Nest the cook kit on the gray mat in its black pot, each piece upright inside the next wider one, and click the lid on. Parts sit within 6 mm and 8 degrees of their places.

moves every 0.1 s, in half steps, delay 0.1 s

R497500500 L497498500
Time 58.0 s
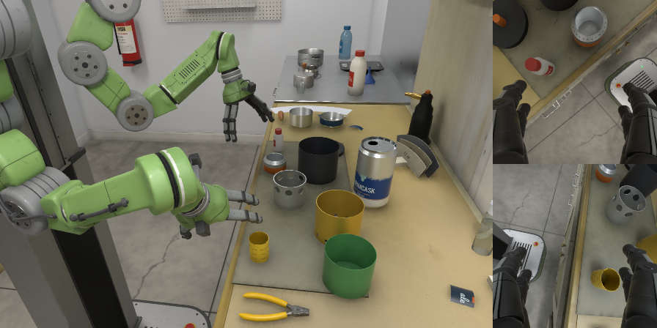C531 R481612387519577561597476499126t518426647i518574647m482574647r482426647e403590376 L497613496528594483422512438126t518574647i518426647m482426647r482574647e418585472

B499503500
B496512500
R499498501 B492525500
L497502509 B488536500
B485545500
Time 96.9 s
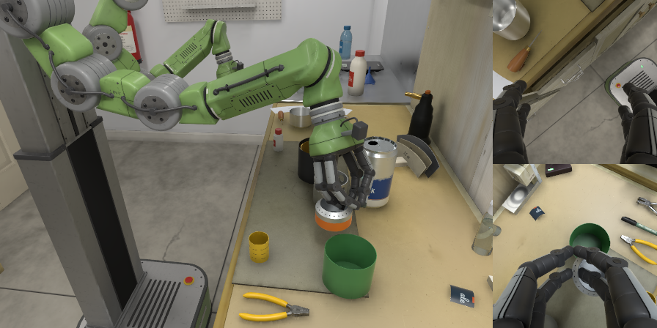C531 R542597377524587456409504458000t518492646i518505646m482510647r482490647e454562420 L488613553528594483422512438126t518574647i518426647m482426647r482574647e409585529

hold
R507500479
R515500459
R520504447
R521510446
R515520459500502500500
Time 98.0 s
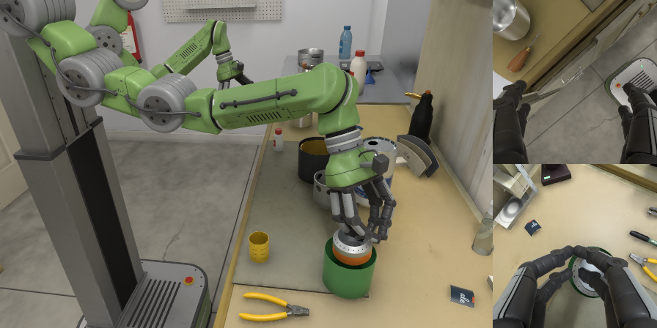C531 R548605364528586458409510459000t518492646i518505646m482510647r482490647e457561413 L488613552528594483422512438126t518574647i518426647m482426647r482574647e409585529

R486528495513498471500
R489524495511500474500
R491520497508500480500
R493514499505500486500
R494506500t500500499i500499499m500495498r500505498
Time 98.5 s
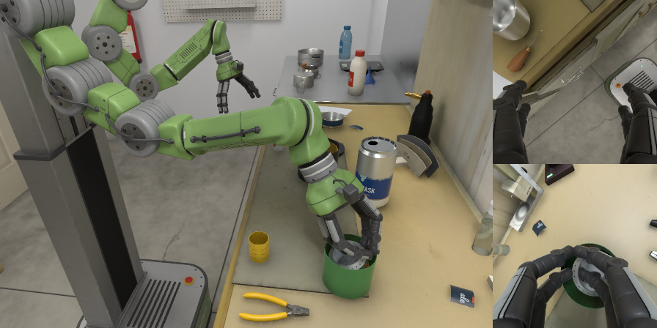C531 R545612362548581467415535461000t518492646i518505646m482510647r482490647e445573412 L488612552528594483422512438126t518574647i518426647m482426647r482574647e409585529

Rt500496500i500505500m500500499r500500499
Rt500494500i500509500m500504499r500496499
Rt500495501i500509501m500504499r500496500
Ri500506501m500504499r500496500
Rm500502500
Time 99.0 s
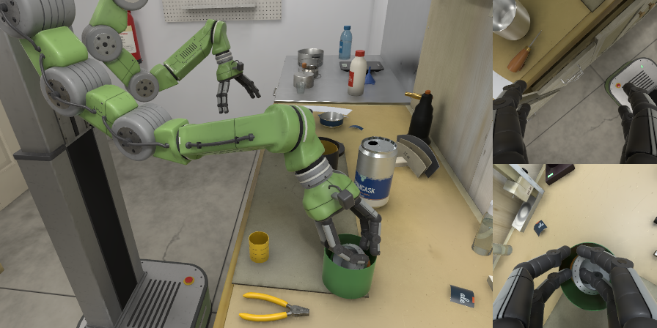C531 R545613362550580468416538462009t518487646i518512646m482513647r482487646e443575412 L488613552528594483422512438126t518574647i518426647m482426647r482574647e409585529

Rr500499500
hold
hold
R497500500497500506500m500499500
R497502500495498514500
R497502500492498520500
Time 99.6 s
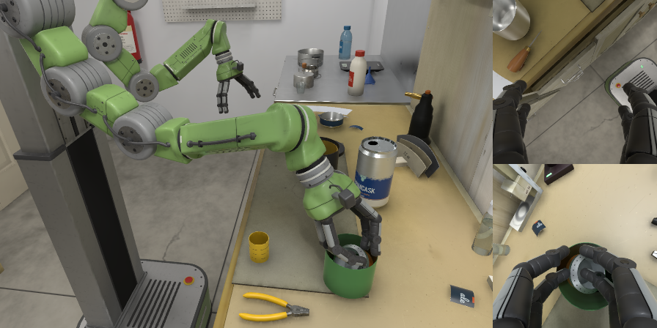C531 R545613362548582467415534461012t518486647i518514647m482515646r482485646e444574412 L488612552528594483422512438126t518574647i518426647m482426647r482574647e409585529

R497502500491500521500
R496502502491500521500
R494502500491500519500
R494502500493500516500
R494504500495500511500r500501500
